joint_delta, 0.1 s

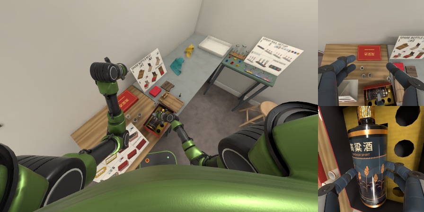R joints -15 -10 88 54 -37 112, 456 -41 861, 21 24 -95, -61 -72 -32, 66, tips 0 -42 145, 12 40 146, -12 41 146. L joints -10 20 132 7 -101 129, 576 178 1297, 45 35 -82, 61 -80 0, 70, tips 0 44 145, 12 -43 146, -12 -42 147. Torso joints 796. Base. Camera 96 -9 1783, 47 -6 -88, -13 -99 0

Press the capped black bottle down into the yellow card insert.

R518490480617512383485t500503500i500497500m500497501 L501501498501500500501t500500500i500500500m500500500 B500500500
